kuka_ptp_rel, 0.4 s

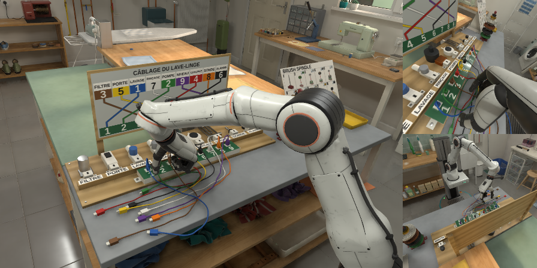R joints -21 27 87 -56 80 108, 696 121 88, 26 16 -95, -1 -99 -17, 45, tips 21 21 176, 22 112 177, 9 62 105, -14 57 94, -30 55 85. Torso joints 401. Base. Camera -40 515 727, 70 -50 -51, -55 -83 6

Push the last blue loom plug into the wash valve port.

PTP_REL {A1 0.12, A2 0.00, A3 -0.01, A4 0.07, A5 -0.09, A6 -0.08}
GRIP(45.2)
SET_base({forward 5.5, left 77.2, turn_left -0.01})
